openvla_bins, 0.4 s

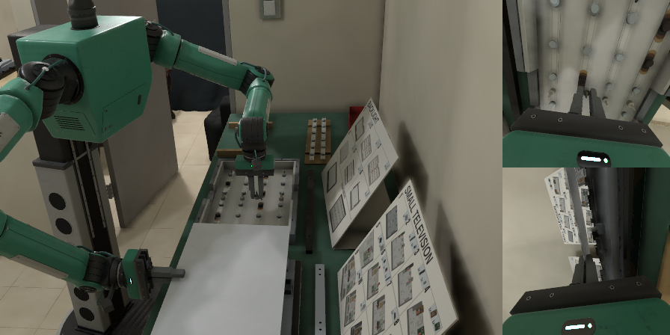R -163 245 1168, 99 1 -11, 4 88 46, 2. L 17 79 1542, 5 89 45, -99 0 12, 13. Base. Camera 814, -5 -89 -46

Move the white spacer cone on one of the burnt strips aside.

128 128 128 128 128 128 0 112 150 109 128 128 127 0 128 128 128
